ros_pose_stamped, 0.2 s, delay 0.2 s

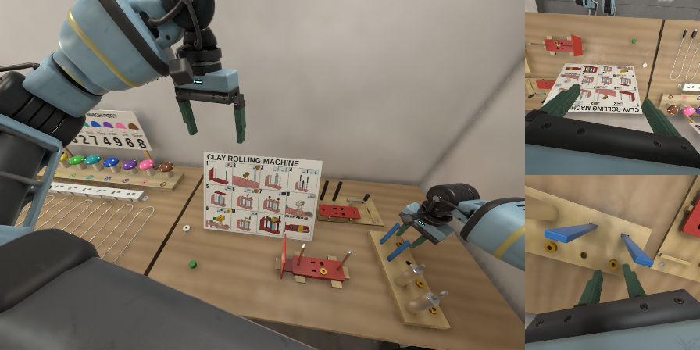R 574 -338 72, 1 1 -100, 74 67 1, 36. L 440 235 435, 0 0 -100, 0 100 0, 110. Base. Camera 135 26 617, 72 24 -65, 31 -95 0
right_pose: {position: {x: 0.5744, y: -0.3385, z: 0.0724}, orientation: {x: 0.406, y: 0.914, z: 0.005, w: 0.001}}
right_gripper: {position: 0.0364}
left_pose: {position: {x: 0.4401, y: 0.2351, z: 0.4346}, orientation: {x: 0.000, y: -1.000, z: 0.001, w: 0.000}}
left_gripper: {position: 0.1100}
base: {forward: 0.0000, left: 0.0000, turn_left: 0.000}

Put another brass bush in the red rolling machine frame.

right_pose: {position: {x: 0.5753, y: -0.3382, z: 0.0543}, orientation: {x: 0.410, y: 0.912, z: 0.005, w: 0.001}}
